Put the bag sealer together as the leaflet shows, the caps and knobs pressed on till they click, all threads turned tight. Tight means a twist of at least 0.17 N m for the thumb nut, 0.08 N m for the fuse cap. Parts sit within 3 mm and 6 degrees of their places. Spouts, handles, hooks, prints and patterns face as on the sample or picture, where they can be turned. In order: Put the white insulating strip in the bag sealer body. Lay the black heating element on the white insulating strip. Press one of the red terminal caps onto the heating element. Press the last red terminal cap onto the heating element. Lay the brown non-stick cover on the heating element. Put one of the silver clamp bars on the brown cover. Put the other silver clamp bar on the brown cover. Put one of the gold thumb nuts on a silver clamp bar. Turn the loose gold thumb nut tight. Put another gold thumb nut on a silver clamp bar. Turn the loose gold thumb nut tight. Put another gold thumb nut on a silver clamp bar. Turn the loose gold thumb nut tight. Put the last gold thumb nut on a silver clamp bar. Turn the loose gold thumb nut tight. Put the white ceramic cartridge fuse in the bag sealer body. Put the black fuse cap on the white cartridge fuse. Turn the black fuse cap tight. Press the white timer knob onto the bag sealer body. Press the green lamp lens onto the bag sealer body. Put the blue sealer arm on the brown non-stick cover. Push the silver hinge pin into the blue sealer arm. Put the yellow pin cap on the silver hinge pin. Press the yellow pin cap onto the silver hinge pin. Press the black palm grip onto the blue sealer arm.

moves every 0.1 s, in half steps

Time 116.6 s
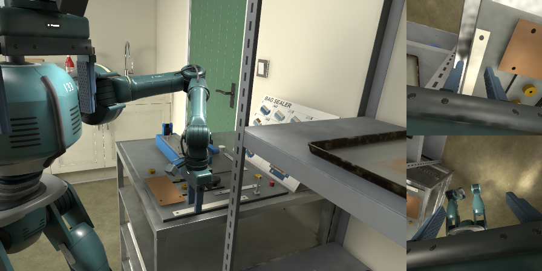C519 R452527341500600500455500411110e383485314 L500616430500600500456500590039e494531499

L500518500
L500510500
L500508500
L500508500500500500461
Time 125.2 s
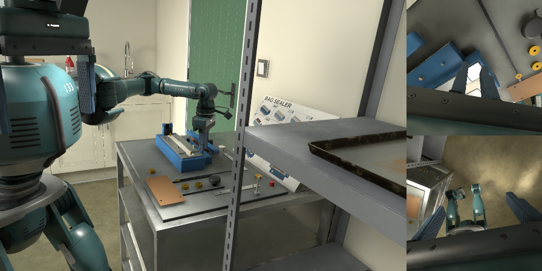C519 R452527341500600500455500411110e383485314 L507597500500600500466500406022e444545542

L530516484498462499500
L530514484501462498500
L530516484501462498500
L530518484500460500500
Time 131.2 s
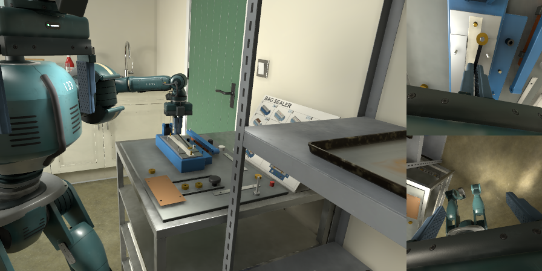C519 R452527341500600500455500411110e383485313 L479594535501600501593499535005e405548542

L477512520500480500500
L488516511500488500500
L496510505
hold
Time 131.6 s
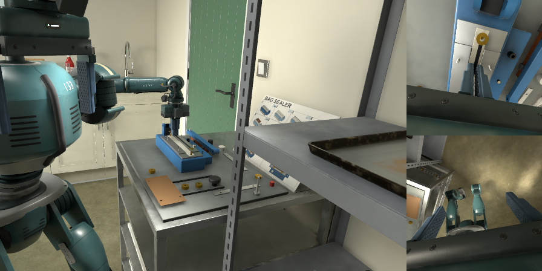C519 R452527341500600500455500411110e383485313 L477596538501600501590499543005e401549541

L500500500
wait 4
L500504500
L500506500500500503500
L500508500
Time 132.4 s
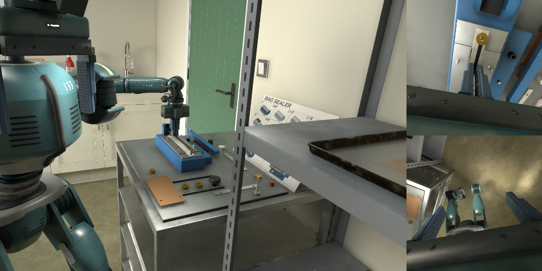C519 R452527341500600500455500411110e383485313 L477597538500600501590499543005e401548541

L500508500
L500510500
L500512500
L500514500e496512499
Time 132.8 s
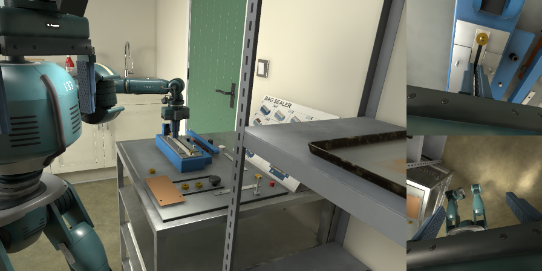C519 R452527341500600500455500411110e383485313 L477599538500600501590500543005e401549541

L500514500e500508500
L500510500e500504500
hold
hold
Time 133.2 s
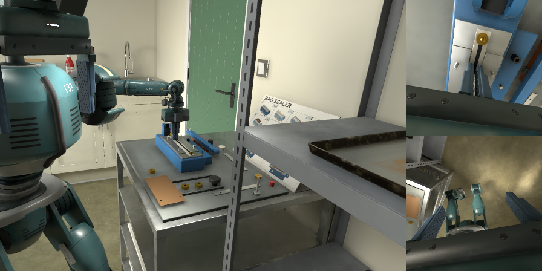C519 R452527341501600500455500411110e383485314 L477601538500600501590499543005e401550541

hold
hold
L500502500500500500510
L500502500500500500508
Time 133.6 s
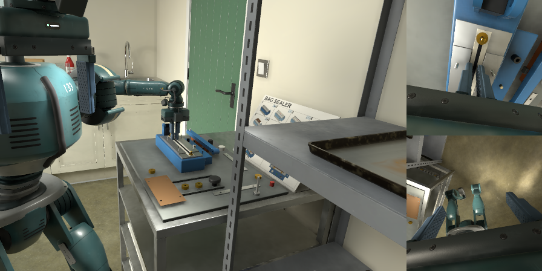C519 R452527341500600500455500411110e383485314 L477601538500600501590499543014e401550541

hold
hold
hold
hold
L500490500
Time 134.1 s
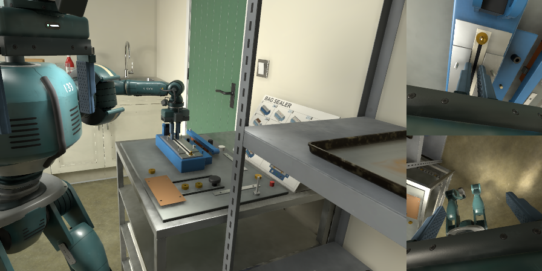C519 R452527341500600500455500411110e383485314 L477600538500600501590499543013e401550541

L500474500
L501458498
L505452494500502500500
L526466483500504500500
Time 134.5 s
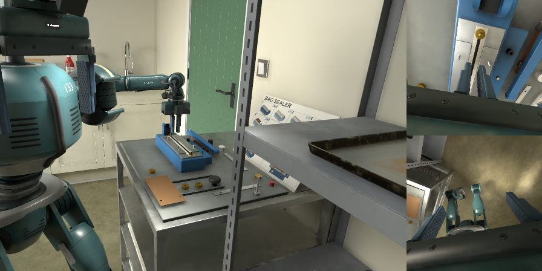C519 R452527341500600500455500411110e383485314 L477593537500600501591499542013e402548542

L549484468500508500519e553472515
L569500454500512500500
L581506443500514500500
L588510439500514500500
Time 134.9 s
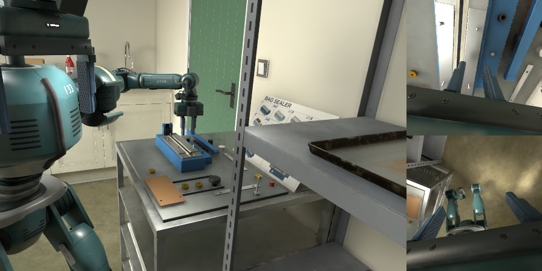C519 R452527341500600500455500411110e383486314 L493592526500600501594500534032e417543545

L588514439500516500500
L588514439500516500500
L588514439500514500500
L589516437498514499500
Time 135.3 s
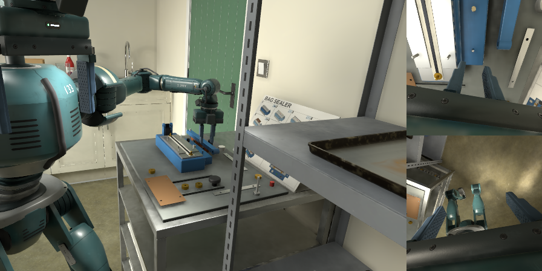C519 R452527341501600500455500411110e383486314 L512595512499600501597500523032e441542543

L588518439500516497500
L588516439501516498500
L589516437500516500500
L588518439498514499500e590502448
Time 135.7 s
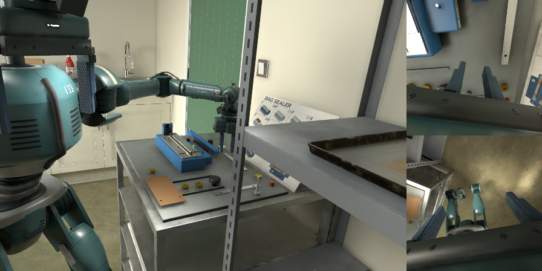C519 R452527341501600500455500411110e383486314 L531599498499600500599501511032e462543535

Re500494497 L589518440498514499500e585496442
L587518440500514497500
L591518438500516497500
L588522439500516500500
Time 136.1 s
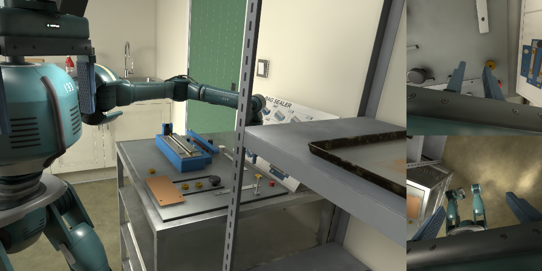C519 R452527341500600500455500411110e383485314 L551603485499600500600501500032e481544520

L587522440500514500500
L580522445500514497500
L570522453500512497500
L549520468500508497500
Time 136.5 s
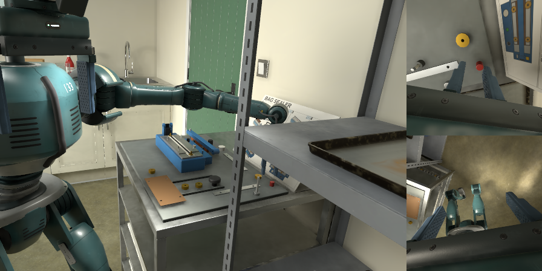C519 R452527341500600500455500411110e383485314 L567608473500600500600500490032e494546499

L526518483
L511512496501502498500
hold
L500500500500500500500
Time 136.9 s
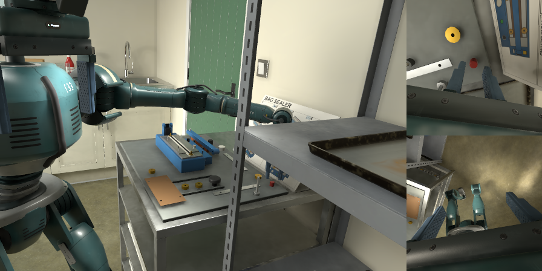C519 R452527341500600500455500411110e383485314 L569610472500600500599500489032e497548493

hold
hold
L499506502
L499514502
L499522502
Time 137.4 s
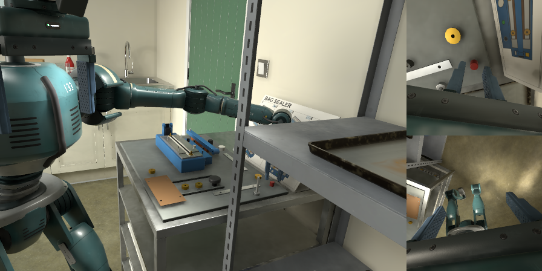C519 R452527341500600500455500411110e383485314 L568612472500600500599500489032e496548494

L500524500498500499500
L500520500
L500512500
hold
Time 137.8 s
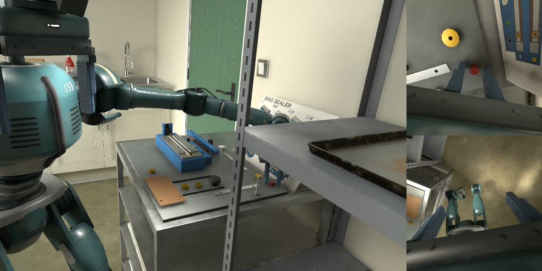C519 R452527341500600500455500411110e383485314 L568616472501600499599499489032e496550494

L500502500
L502500501500500500468
hold
L500500500
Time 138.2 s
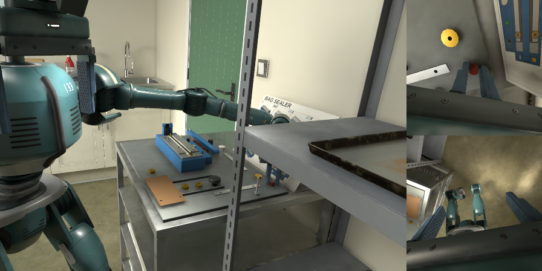C519 R452527341500600500455500411110e383485314 L568616472501600499599499489017e496550494

hold
hold
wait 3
L500486500
L500470500
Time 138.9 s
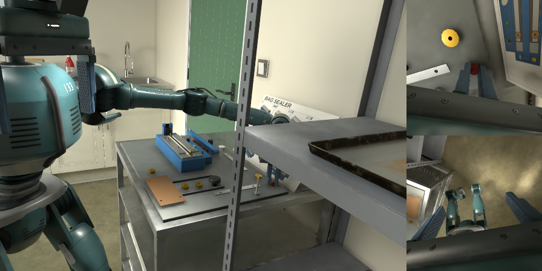C519 R452527341500600500455500411110e383485314 L568615472501600499599499489015e496550494

L499446502
L495430503
L475430510
L452440516
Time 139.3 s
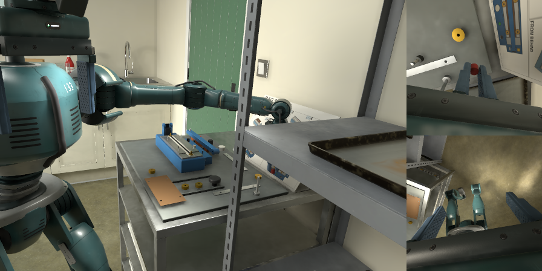C519 R452527341500600500455500411110e383485314 L566602473501600499599499489015e495544499

Re500500500 L427456526e454478587
L409472532
L397482533500498503500
L397486533
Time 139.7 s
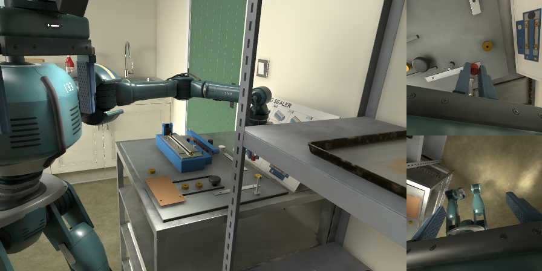C519 R452527341500600500455500411110e383485314 L548594480501600500599499490015e482541518

L399492534
L396494537499498502500
L395496536
L396498534
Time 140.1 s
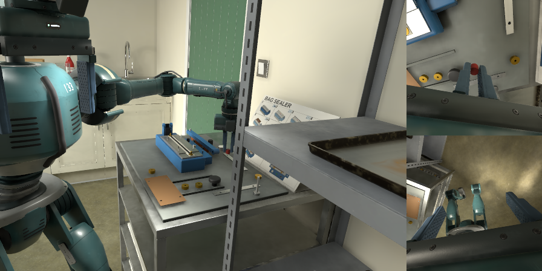C519 R452527341500600500455500411110e383485314 L526592487502600500600498491015e465542533

L399500534
L399500534500498503500e408506539
Re499502502 L403502532e407512533
L414504529e412512525
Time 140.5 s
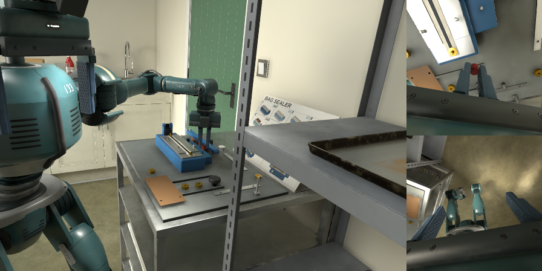C519 R452527341500600500455500411110e383486314 L505592495501600500600499492015e445544542

L439510521
L465512512
L488508505
hold
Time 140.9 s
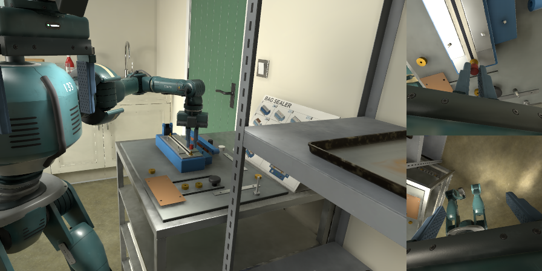C519 R452527341500600500455500411110e383485314 L496594498501600500600499492015e435544544

hold
hold
hold
L500506497
L500510497
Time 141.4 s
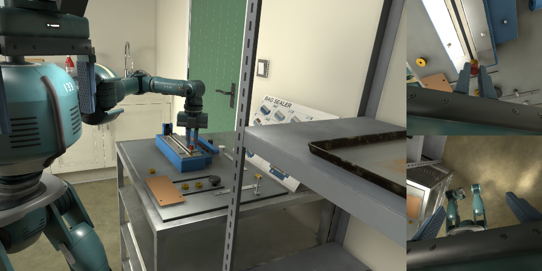C519 R452527341500600500455500411110e383485314 L496595498500600500600500492015e436544544

L500510497
L501508498
L500510500
L500512500
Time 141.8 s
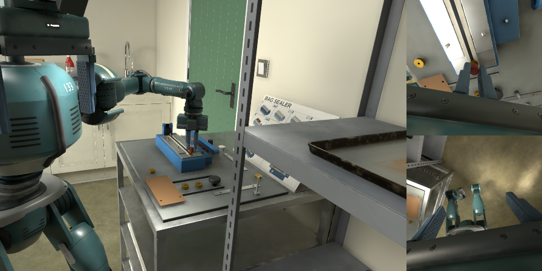C519 R452527341500600500455500411110e383485314 L496597497500600500600500492015e436544544

L500514500
L500516500
hold
hold
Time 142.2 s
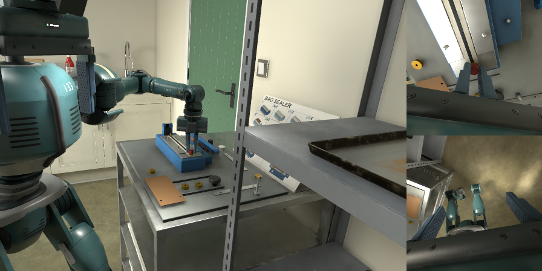C519 R452527341500600500455500411110e383485314 L496599497501600500600499492015e436544544

hold
L500512500
L500518500
L500526500
L500532500500500503500
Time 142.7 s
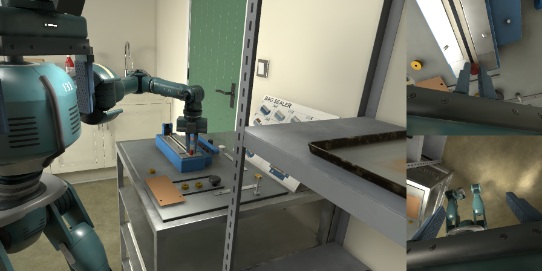C519 R451527341501600500455501411110e383485314 L496599497501600500600499492015e436543544

L500532500
hold
hold
hold
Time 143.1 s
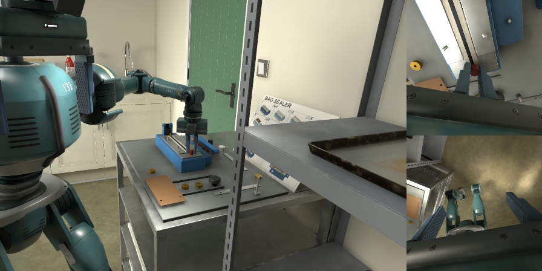C519 R451527341501600500455501411110e383485314 L496600497501600500600499492015e436543544

L500518500
L500512500
L500506500
L500500500
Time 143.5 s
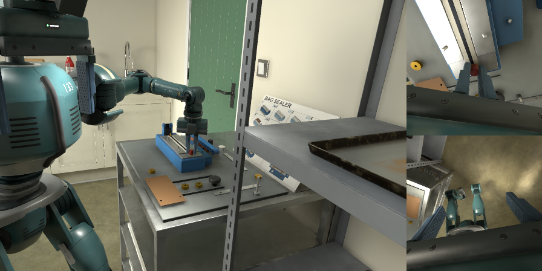C519 R452527341500600500455500411110e383485314 L496600497500600500600500492015e436543544

L500498500
hold
hold
L500498500500500500510
L500498500500500500508
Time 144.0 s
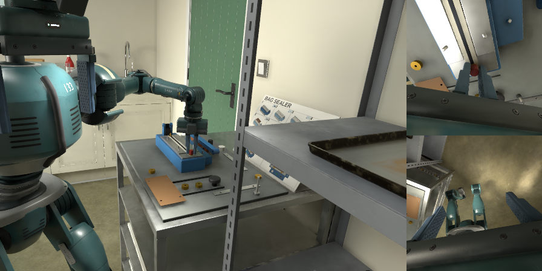C519 R452527341500600500455500411110e383485314 L496600497500600500600500492020e436543544

hold
hold
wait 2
L500492500
L500480500
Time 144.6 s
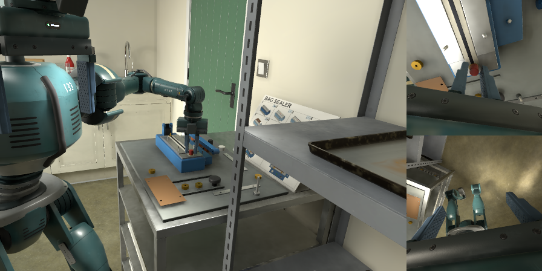C519 R452527341500600500455500411110e383485314 L496599497500600500600500492023e436543544

L500460500e504506498
L500442500e507508498
L500436500e510506498
L500438500e513502498
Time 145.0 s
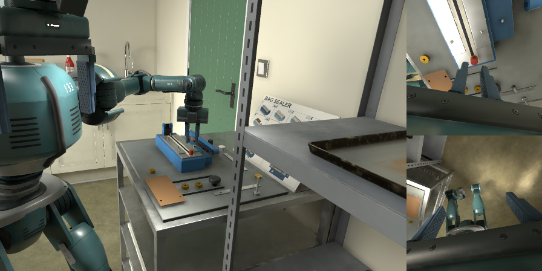C519 R452527341500600500455500411110e383485314 L496588497500600500600500492023e437544544

L500454500
L500474500
L500490500
hold
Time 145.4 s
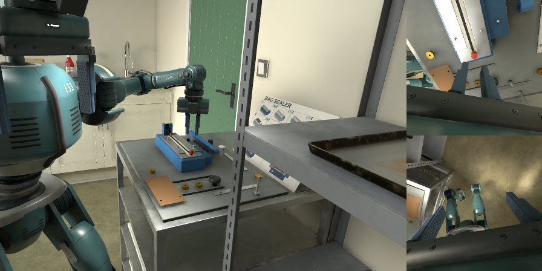C519 R452527341500600500455500411110e383485314 L496581497500600500600500492023e438544543

L500500500
hold
B499501501
B493505508
B483513521
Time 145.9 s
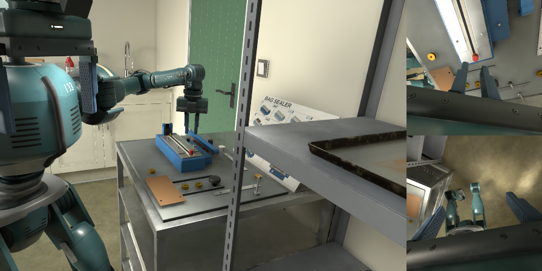C519 R453528344500600501456501410110e383485315 L494581501500600501600500493023e437544545

B474520532
B470523537
B472522535
B480516526
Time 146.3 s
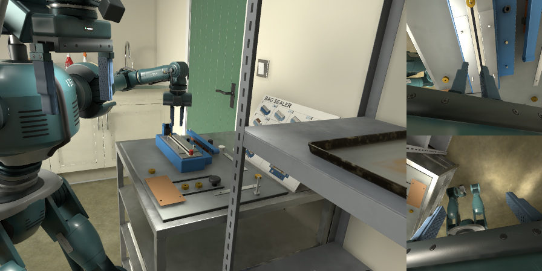C519 R453527366500600500466500406110e387485328 L478581526500600500600500504023e418544563

B491508512
B494506509
B489511517
B480519529
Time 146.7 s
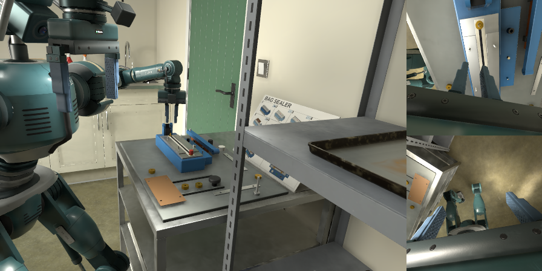C519 R454528373500600501470501405110e389485334 L471581535500600501600500508023e409544570

B475525535
B475525535
B481519527
B489510515
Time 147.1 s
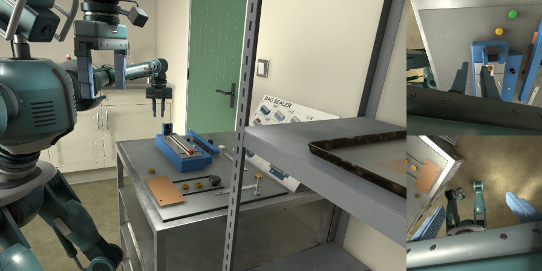C519 R453527394500600500479500402110e393485348 L455581556500600500598500518023e390544585

hold
hold
hold
hold
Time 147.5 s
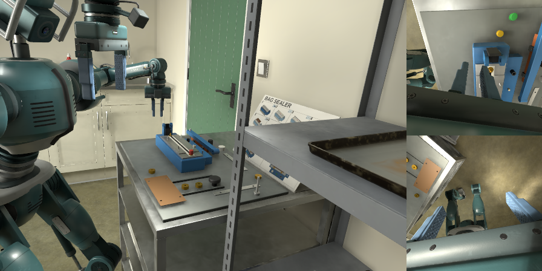C519 R453527393500600500479500402110e393485349 L455581556500600500598500518023e388544586

hold
hold
L502500501500500500509
L506502505500504500500
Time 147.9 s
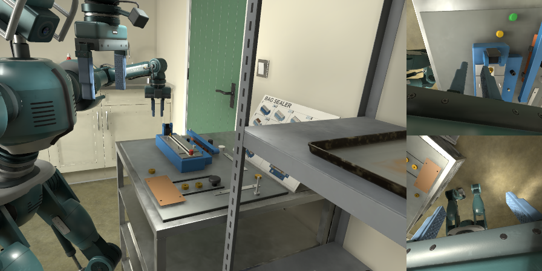C519 R453527394500600500479500402110e393485349 L455581556500600500598500517030e388544586

L513504509500508500500
L525508517500516500500
L539512526500524500500
L548516533500530500500
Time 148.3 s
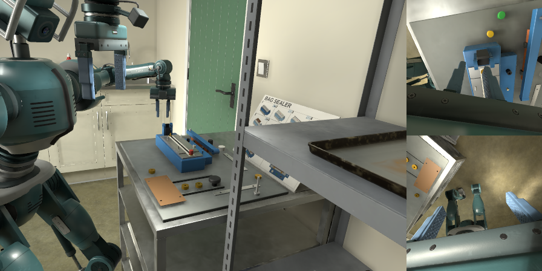C519 R453527394500600500479500402110e393485349 L462583560500600500600500503032e391544586

L557520539500536500500
L560520541500538500500
L560520541501538498500
L560520541500538497500
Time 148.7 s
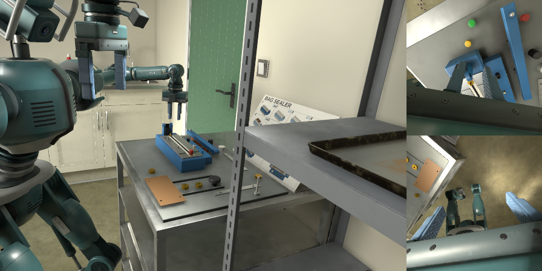C519 R453527394500600500479500402110e393485349 L475588569500600500597500475032e400543585

L560522541501538498500
L560524541501538498500
L560524541500538500500
L558526540500538500500
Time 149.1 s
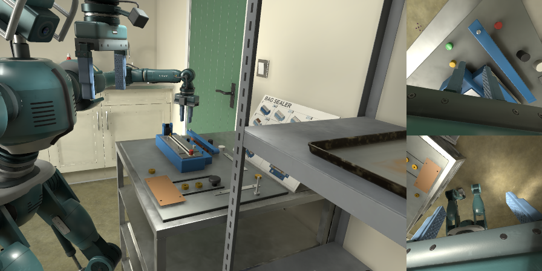C519 R453527394500600500479500402110e393485349 L488593578499600500586501449032e411542584

L559530538500538497500
L560536541500538497500
L558542540501536498500
L549548532501530498500
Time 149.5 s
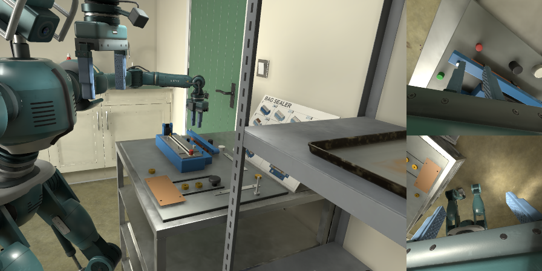C519 R453527394500600500479500402110e393485349 L500601587500600500569500427032e423543580

L537552524501524498500
L521544513
L507532504501504498500
L502518501
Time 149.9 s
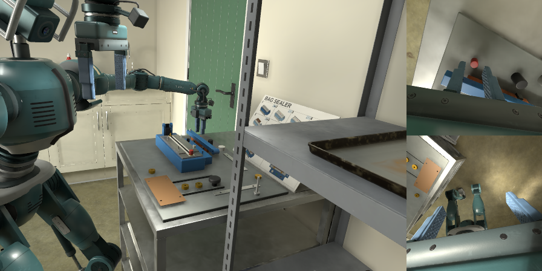C519 R453527394500600500479500402110e393485349 L504610589500600500563500422032e429546577

hold
hold
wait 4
L501498498
hold
